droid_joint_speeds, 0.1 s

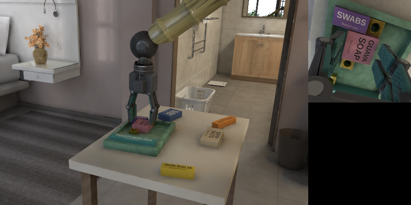R joints 131 5 16 80 -19 -53 101, 877 -137 58, 0 0 -100, -99 -13 0, 59. Torso joints 511. Camera 465 686 394, 39 -87 -30, -91 -42 3

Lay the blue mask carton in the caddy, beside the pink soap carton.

[0.07, 0.15, 0.06, 0.05, -0.15, -0.06, -0.44, 0.12, 0.000]
